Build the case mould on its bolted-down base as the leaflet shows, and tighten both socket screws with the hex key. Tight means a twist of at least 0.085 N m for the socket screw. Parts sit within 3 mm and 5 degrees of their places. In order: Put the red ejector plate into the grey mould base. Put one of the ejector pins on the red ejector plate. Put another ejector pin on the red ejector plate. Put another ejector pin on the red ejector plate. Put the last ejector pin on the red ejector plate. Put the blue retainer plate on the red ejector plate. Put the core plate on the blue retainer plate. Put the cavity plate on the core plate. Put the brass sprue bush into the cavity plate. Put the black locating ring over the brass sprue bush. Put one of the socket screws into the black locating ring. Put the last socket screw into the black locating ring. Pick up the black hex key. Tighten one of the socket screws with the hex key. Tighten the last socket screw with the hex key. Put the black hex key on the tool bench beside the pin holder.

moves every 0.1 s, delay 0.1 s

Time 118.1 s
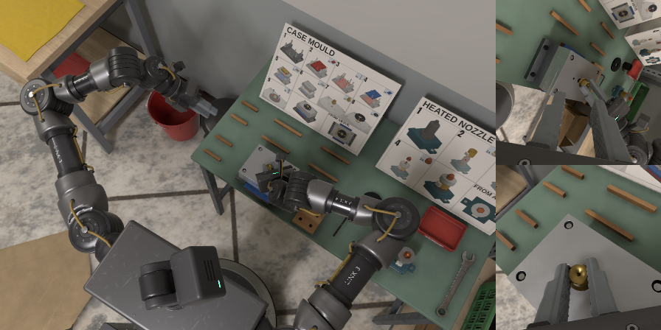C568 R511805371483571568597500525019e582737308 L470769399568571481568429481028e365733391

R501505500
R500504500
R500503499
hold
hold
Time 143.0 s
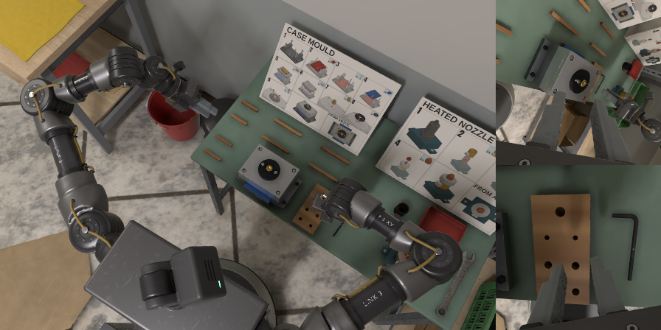C568 R558819336501598518590507458026e599731286 L470769399568571481568429481028e365734391

R530520477487517502500e503497494
R521524485491511501500e502504498
R510522492495505501500
R503516497498502500500
hold
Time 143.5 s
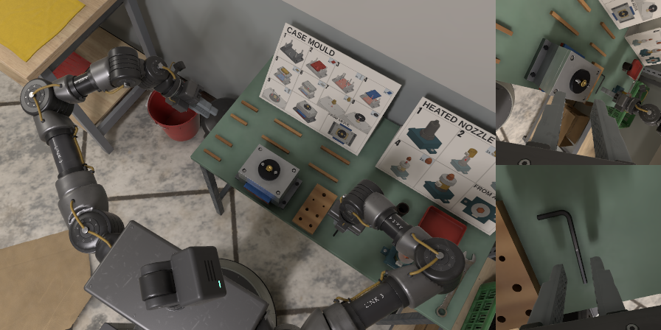C568 R570830327499600500579501438026e601733282 L470769399568571481568429481028e365734391

R500503500
hold
hold
hold
R500503500
R500505499
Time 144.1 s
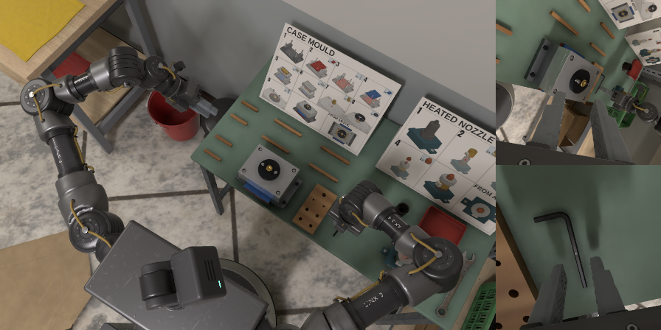C568 R570831328500600500578500438026e601735283 L470769399568571481568429481028e365734391

R500509499
R500510500
R500509500
R500506500500500500474
R500503500
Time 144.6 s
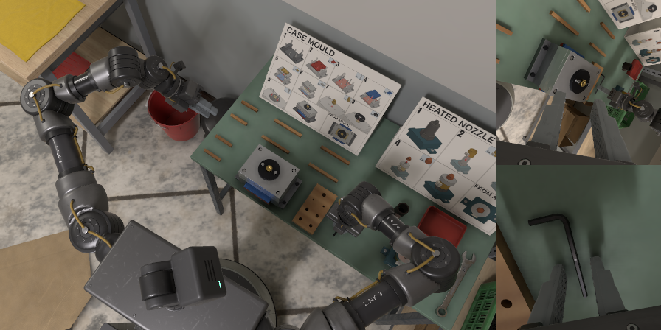C568 R570836327500600500578500438026e601738284 L470769399568571481568429481028e365734391

hold
hold
hold
hold
R500499500
R500493500
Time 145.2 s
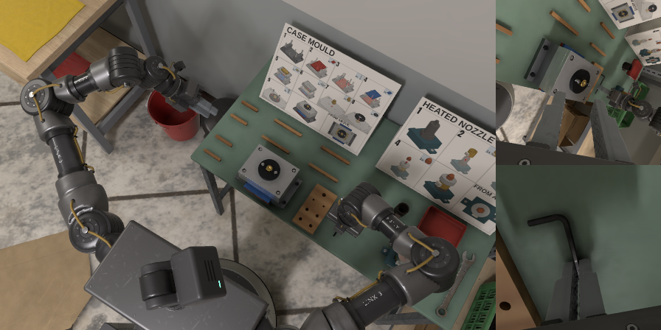C568 R570836327500600500578500438005e601738284 L470769399568571481568429481028e365734391

R499485500500499500500
R497473503501495498500
R494464507503489496500
R491467515505482494500
R488476519506476492500e488479515
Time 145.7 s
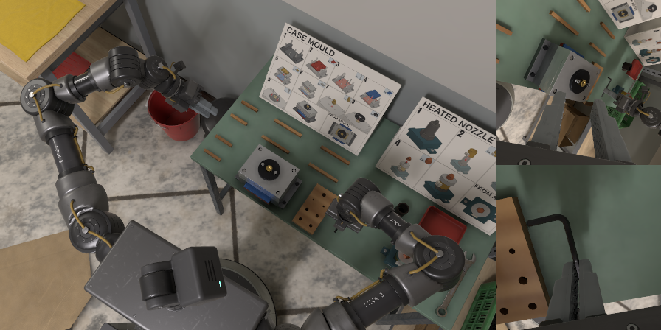C568 R568824330504600503585499447005e600732283 L470769399568571481568429481028e365734391

R486482522506473491500e486481518
R486483522507473491500e486483516
R486483522508473491500
R485482521508473491500
R485482521507473491500
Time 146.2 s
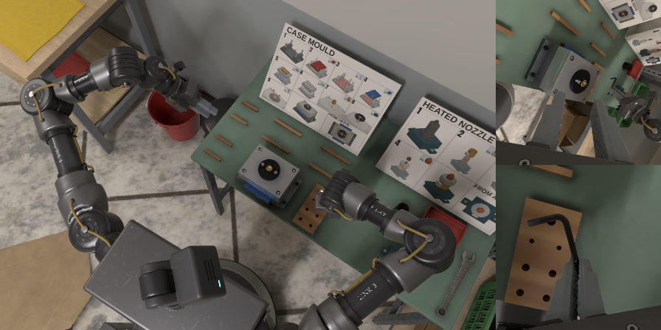C568 R561814341514597520599487491005e594722291 L470769399568571481568429481028e365733391

R484483522507472491500
R484483522508473491500
R484483522508473491500
R484482521507473491500
R483482521507472491500e496492501 L501500499500501500497
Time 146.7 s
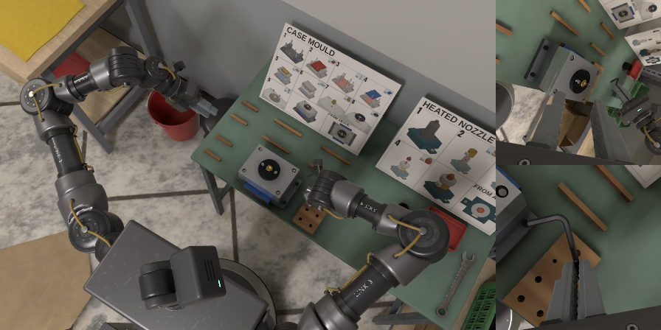C568 R553805352515591540588470536005e589718295 L470769399568571481568429481028e365733391

R483482521508473491500 L504500498500503500500
R483482522508473491500 L509501496500505500500
R483483521507473491500 L518502492500509500500
R483483521507473492500 L527504489500514500500
R483483521508472492500 L536505485500520500500
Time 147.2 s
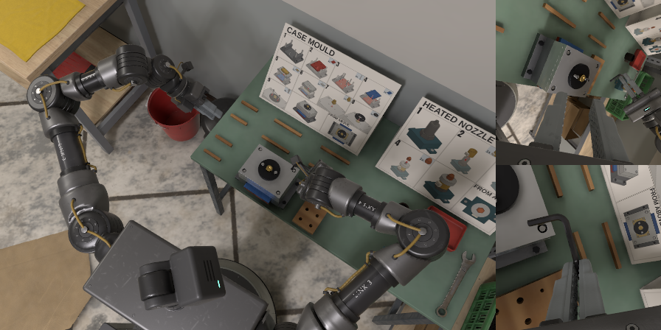C568 R544796363506583556556451567005e588715295 L475770396566571474566429474025e369733393

R483482520508472491500 L543506482500524500500
R483482520508473491500e503501496 L545507481500525500500
R483482520507473491500 L545506481500525500500
R481482519507472491500 L544506481500525500500e573483501
R481482518507472491500 L543506481500525500500e575478494
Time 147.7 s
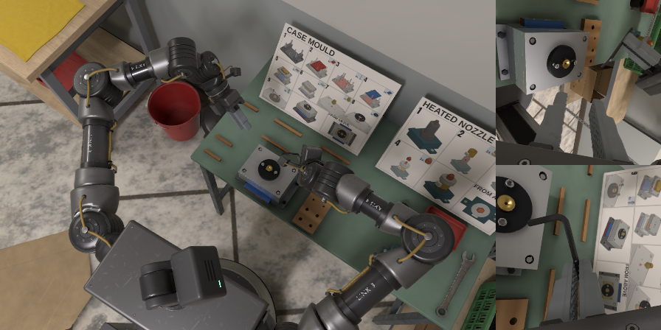C568 R535787374488575565510436576005e590716293 L497773387549571449549429449025e399730399

R483484517507475492500 L538505484500522500500
R485486515507477493500 L531504487500518500500
R489490510505483495500 L520503492501511500500
R492493507503490497500 L511502495501507499500
R495496503501495498500 L504501498
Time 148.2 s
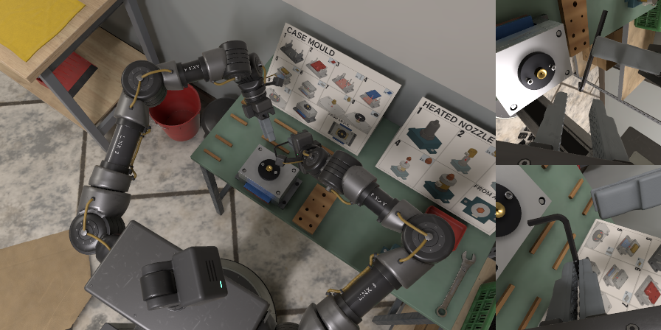C568 R528781381472571565475429566005e590717294 L512775381531571436532429437025e432720393

L501501500500501500500
R499500500
L501500499
hold
hold
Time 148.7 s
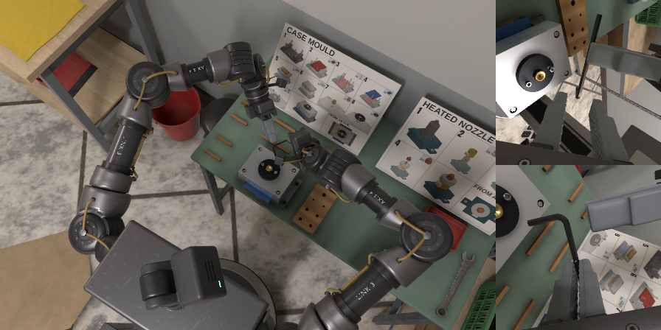C568 R527780382471571564471429564005e590717294 L514776380529571436529429436025e435719392

hold
hold
R500500500500500500505 L501502498
L502505495
L504509491
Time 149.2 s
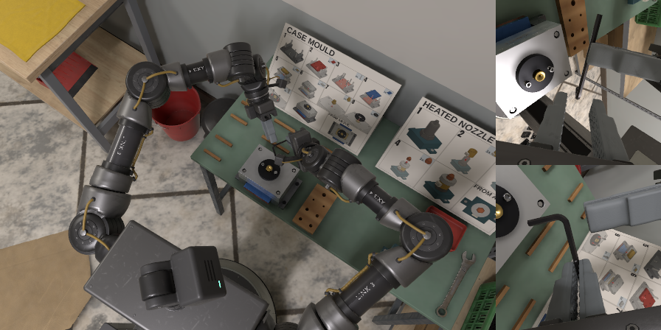C568 R527780382471571564471429564005e590717294 L514776380529571436529429436025e435720392

L505512488499500500500
L505511489
L503508493500500500495
hold
L500501499
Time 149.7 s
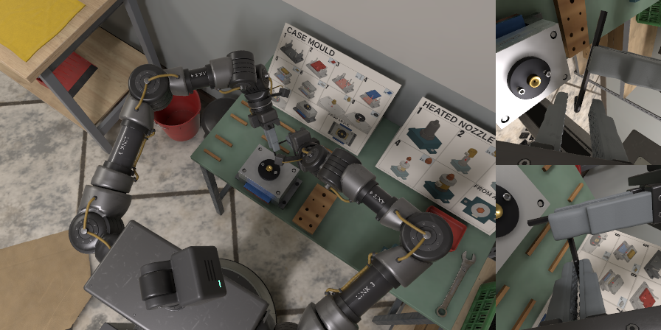C568 R527780382471571564471429564005e590717294 L516781375529570435529429436020e435725393

L500499499500500500495
hold
L500500500500501500495
hold
L500500500500500500497
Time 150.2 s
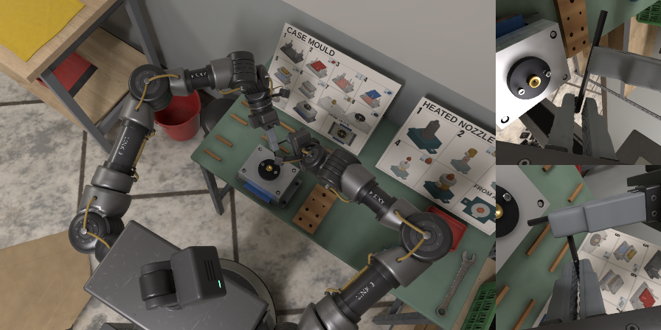C568 R527780382471571564471429564005e590717294 L516781375529570435529429436010e435725393

hold
L500500500500500500497
hold
hold
R500499500500500500513 L500500500500500500505
hold
